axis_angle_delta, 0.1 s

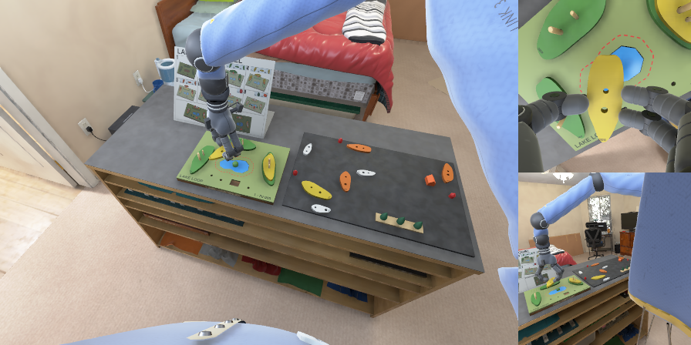R 689 247 104, 0 0 -100, -68 -74 0, 35, tips 0 -30 159, 15 28 160, -15 28 160. Base. Camera 132 14 717, 61 12 -78, 20 -98 0

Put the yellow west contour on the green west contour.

position: 0.4 3.5 -0.1; rotation: 0.05 0.02 1.00 9.5; gripper: 2.1; thumb: 0.0 0.6 -0.2; index: 0.0 -0.5 -0.2; middle: 0.0 -0.5 -0.2
base: 0.0 0.0 0.0
